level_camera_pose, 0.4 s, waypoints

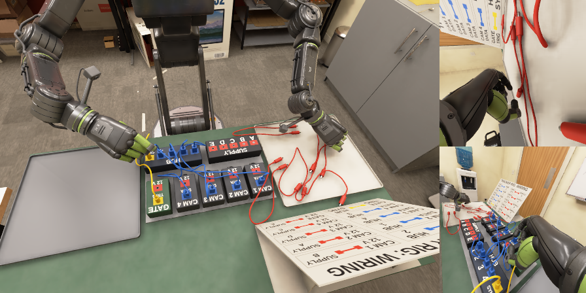R -158 452 305, 53 83 18, 71 -32 -62, 11, tips 17 29 106, 17 66 108, 6 44 74, -10 40 66, -21 39 60. L 453 599 453, 69 66 29, -39 0 92, 13, tips 17 -27 106, 17 -67 108, 6 -44 74, -10 -40 66, -22 -39 60. Base. Camera 625, 4 82 56, 100 -5 0
R460613326553583518571468438011t500500500i500500500m500500500r500500500l500500500 L613650363569566529461500592013t500500500i500500500m500500500r500500500l500500500 B500500500

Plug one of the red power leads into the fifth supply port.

L613653363571564530461500592014i500499500l501500500
